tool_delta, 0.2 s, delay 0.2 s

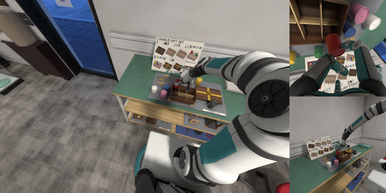R 262 544 509, -22 88 41, -42 -47 78, 158, tips 0 29 107, 28 -9 147, 69 96 129, -69 95 129, -29 -9 147. Base. Camera 697, 0 83 56, 100 0 0

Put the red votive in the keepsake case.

R500489516495501500500t500500500i487501495m500500500r500500500l514502495 B500500500
